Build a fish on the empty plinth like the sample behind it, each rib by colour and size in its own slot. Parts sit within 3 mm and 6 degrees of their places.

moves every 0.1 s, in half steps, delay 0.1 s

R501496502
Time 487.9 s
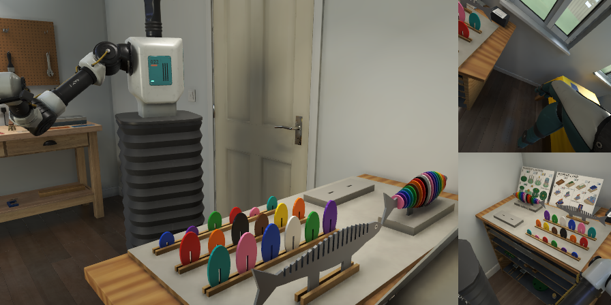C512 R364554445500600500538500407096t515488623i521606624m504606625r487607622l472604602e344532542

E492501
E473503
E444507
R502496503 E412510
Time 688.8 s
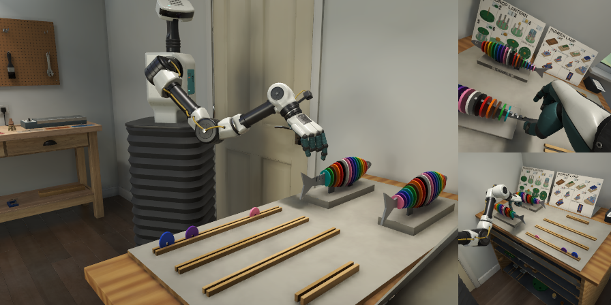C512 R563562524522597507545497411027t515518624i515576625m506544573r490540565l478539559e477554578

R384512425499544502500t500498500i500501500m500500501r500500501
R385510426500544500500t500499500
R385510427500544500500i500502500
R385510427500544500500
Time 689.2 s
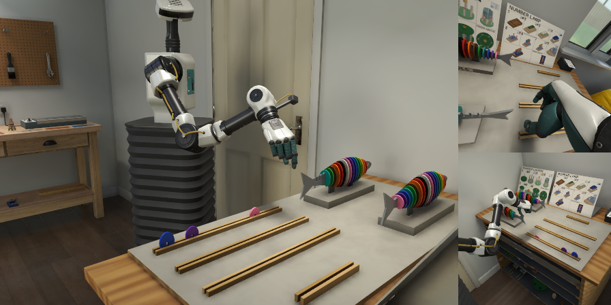C512 R539565508523597500515497401028t515517624i515576625m506544574r490540566l478539559e459556566

R384510425502544501500
R385510426502544501500
R385510426499544502500
R384510425499544502500
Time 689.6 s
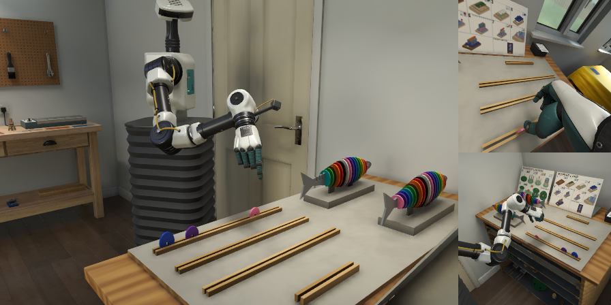C512 R516568492522597494484498401029t515517624i515577625m506544574r490540566l478539559e439550554

R385508426500544500500
R384508425500546500500
R385510426500544500500
R385510426500544500500
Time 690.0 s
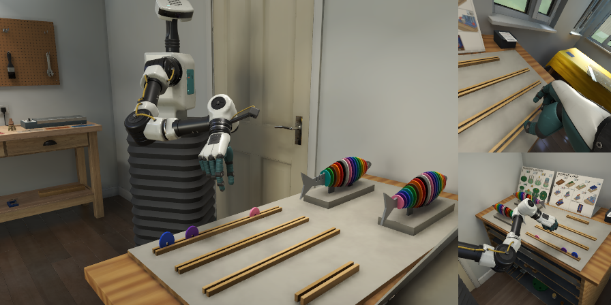C512 R492571475519597487454497411029t515517624i515577625m506544574r490540566l478539559e423536545

R385510426500544500500
R394516430500542500500
R404524438499538502500
R430544456499528502500
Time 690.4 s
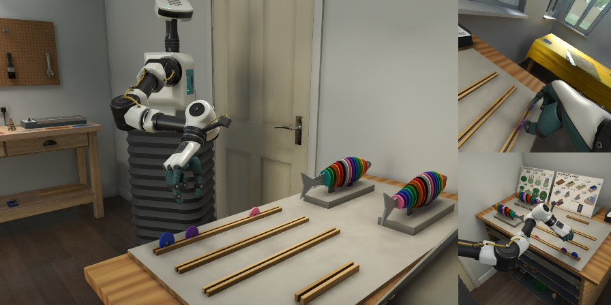C512 R469575460515597483429498429029t515517624i515577625m506544574r490540566l478539559e419529542

R453560473499518502500
R480560491500508500500
R495544502
R500520504
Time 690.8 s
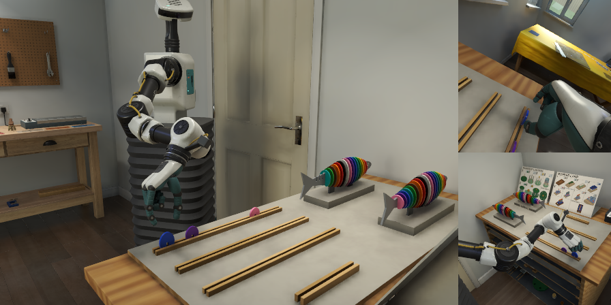C512 R460586454512597481422498438029t515517624i515577625m506544574r490540566l478539559e425537545

R500504504
hold
hold
hold
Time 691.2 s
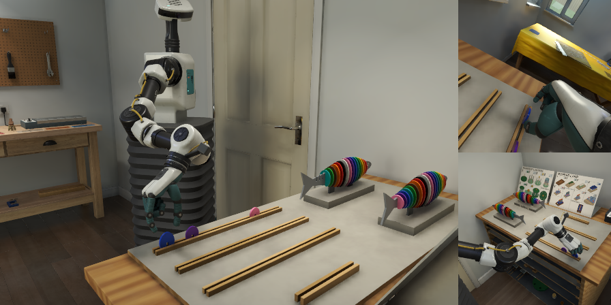C512 R460588454512597481422498438029t515517624i515577625m506544574r490540566l478539559e425537545

hold
R500496504
hold
R500496504
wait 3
R500512504
R501528503
R503536504
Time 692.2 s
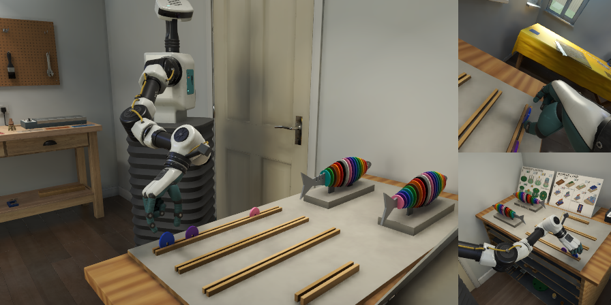C512 R461590454512597481422498438029t515517624i515577625m506544574r490540566l478539559e427540547

R503530504t500505500i500495500
R501522503
R498514504t500505500i500495500
R498506504t500504500i500495500
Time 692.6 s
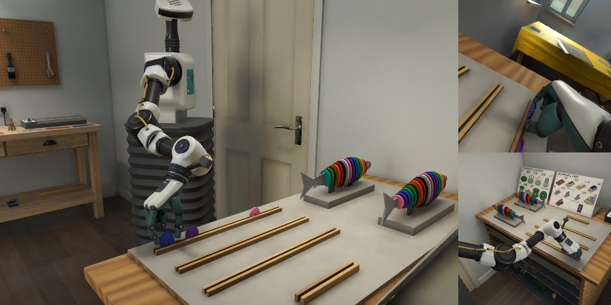C512 R461597454512597481422498438023t515520624i515573625m507544574r490540566l478539559e431543548

Rt500501500i500498500
Rt500505499i501494499m500500498r500500499l501500499
Rt500510498i501490498m500500497r500500497l501501497
Rt500512498i501489498m500500497
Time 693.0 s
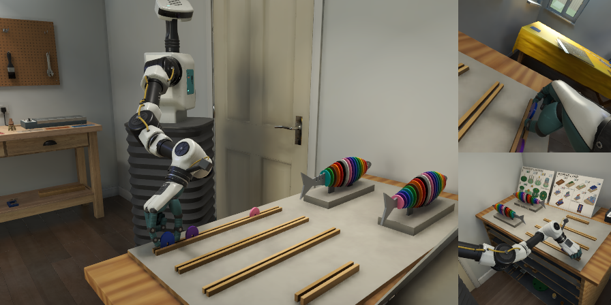C512 R461598454512597481422498438022t515521624i515572625m507544574r490540566l479539559e431543549

Rt501512498i501489498m500500497r500500497
Rm500500497r500500497l500500498
R500486504i501488498m500500497r500500497l500500498
R500466504m500500497r500500497l500500498
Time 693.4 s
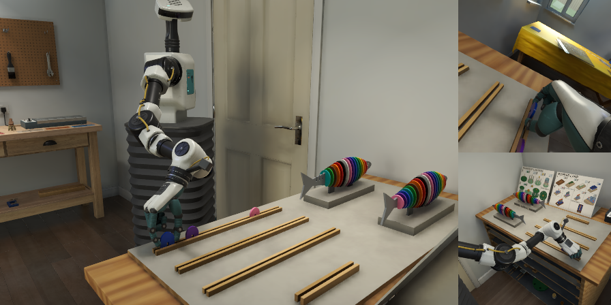C512 R461597454512597481422498438021t515522624i515572625m507544570r490540562l479540555e431543548

R505440507500498500500m500500497r500500497l500501498
R514418512499494502500
R537416529500486500500m500500497r500501497l500501498
R564432550500474500500
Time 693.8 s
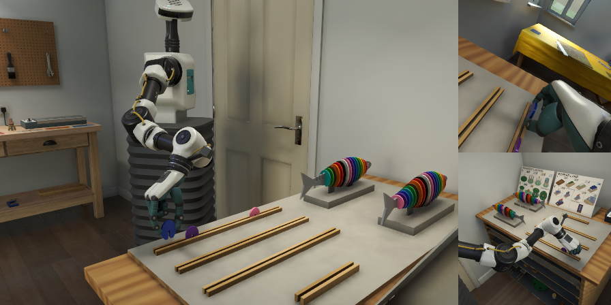C512 R463585455512597481424497435021t515522624i515572625m507544566r490540559l479541553e423536545

R588450565500464500500
R603462575500458500500m500501498r499501499l500501499
R611470577500458500500
R614472579502456501500
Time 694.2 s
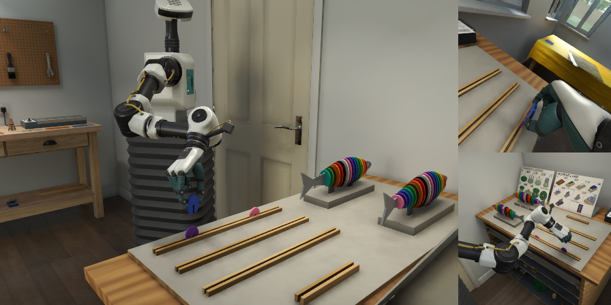C512 R482576469517597484443497418021t515522624i515571625m507544564r490541557l478541552e423537545

R614470579503456499500r500502499
R613470578501456498500
R611470577500456500500
R614470579500454500500
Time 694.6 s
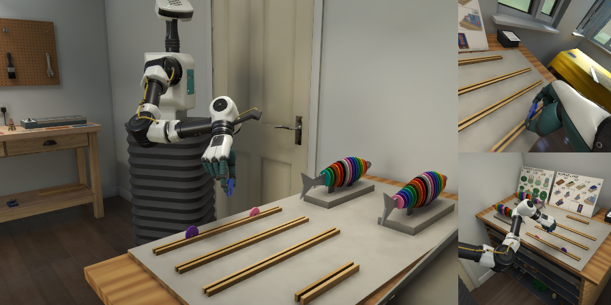C512 R505571485520598491471497404022t515522624i515571625m507545563r490543556l478542551e437548553

R613470578500454500500
R614470581500454500500
R614470581500456500500
R611470577499456497500
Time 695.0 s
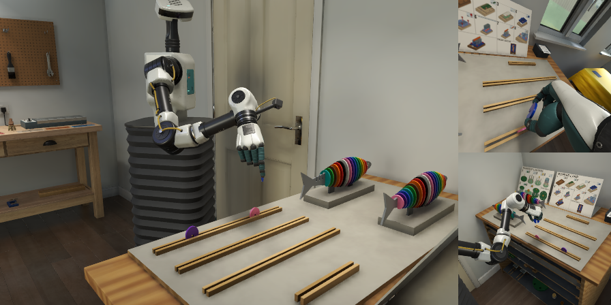C512 R529565501521598498503498400022t515522624i515571625m507545563r490543556l478542551e457555564

R613470578499456497500
R611470577500456500500
R610470579500456500500
R606474577500456500500
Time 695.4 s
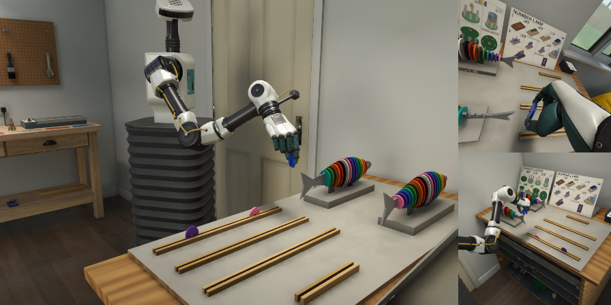C512 R553559517521598505534498406022t515522624i515571625m507545563r490543556l478542551e476552575

R597492569500460500500
R584518560501466498500
R560548545501476498500t500512498
R537570529499484497500
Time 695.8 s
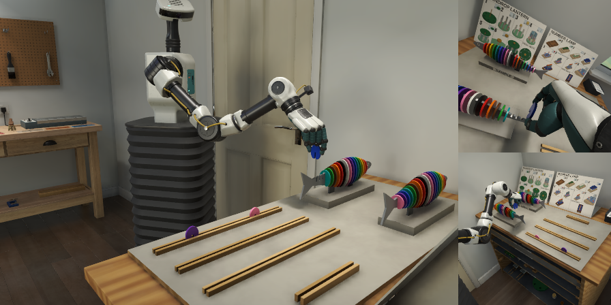C512 R572560530519598511558498418022t515522624i515571625m507545563r490543556l478542551e487549583

R515570515
R503556506
R501530503500500500500
R498512504
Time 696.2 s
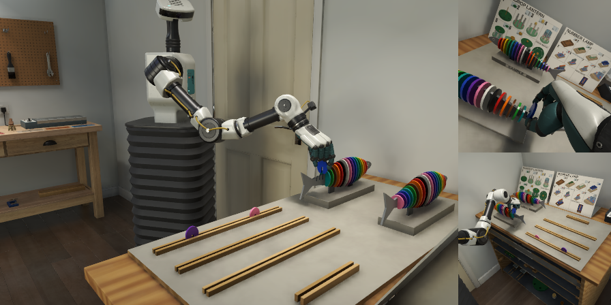C512 R576574532519598511562497421022t515522624i515572625m507545563r490543556l478542551e485552586

hold
hold
hold
hold
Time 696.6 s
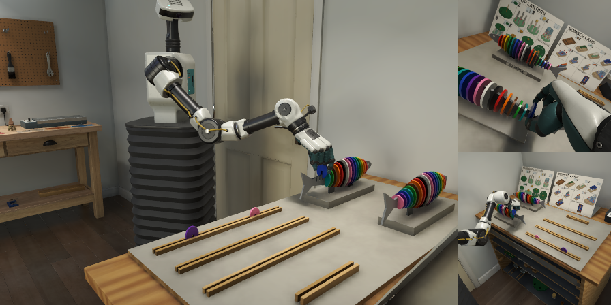C512 R576575533518598512562498421022t514522624i515572625m507545563r490543556l478542551e485552586

hold
R497496501
hold
hold
